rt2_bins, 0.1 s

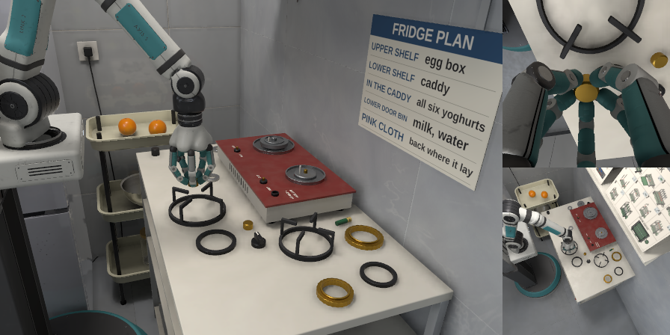R 428 -147 144, 0 -1 -100, 40 -92 1, 22, tips 0 -19 146, 18 -6 147, 12 15 146, -11 15 147, -18 -6 146. Base. Camera 242 -1101 626, 31 85 -42, 94 -33 2

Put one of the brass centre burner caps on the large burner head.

0 142 140 131 128 127 121 243 128 128 128 128 128 128 128 128 128 128 128 128 128 128 128 128 128 128
